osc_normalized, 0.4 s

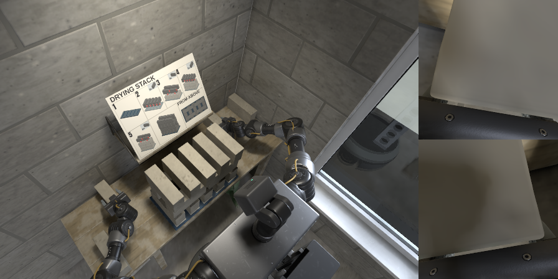R 690 -474 770, 84 -1 -54, 1 100 0, 74. L 694 271 769, 84 5 -54, -7 100 -1, 74. Base. Camera 28 297 2068, 38 -41 -83, -67 -74 5

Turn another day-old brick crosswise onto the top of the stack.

[-0.002, 0.000, 0.000, -0.001, 0.000, 0.006, 0.63, 0.001, 0.003, 0.000, 0.000, 0.000, 0.000, 0.09, 0.000, 0.000, 0.000]
